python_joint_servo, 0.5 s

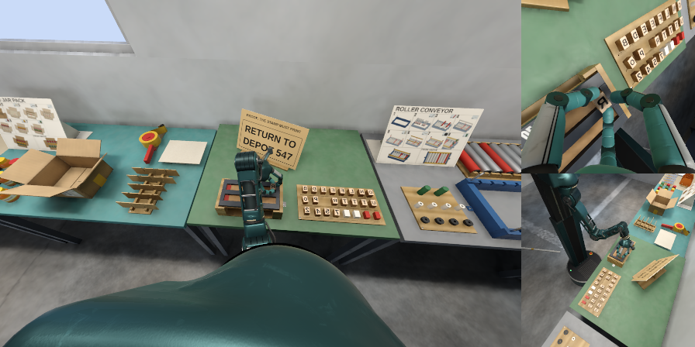R joints -24 21 113 -15 -101 145, 494 71 938, 11 -53 -84, -76 -59 27, 24, tips 0 -24 152, 11 6 148, -21 12 152. Torso joints 668. Base. Camera 101 20 1554, 57 16 -81, 27 -96 0
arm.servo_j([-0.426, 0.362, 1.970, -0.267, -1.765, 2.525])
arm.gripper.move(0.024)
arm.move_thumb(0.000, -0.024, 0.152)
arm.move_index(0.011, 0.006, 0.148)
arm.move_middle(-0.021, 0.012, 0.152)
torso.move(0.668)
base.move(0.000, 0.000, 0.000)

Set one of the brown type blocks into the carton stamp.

arm.servo_j([-0.417, 0.344, 1.957, -0.262, -1.732, 2.528])
arm.gripper.move(0.009)
arm.move_thumb(0.000, -0.016, 0.149)
arm.move_middle(-0.011, 0.007, 0.147)
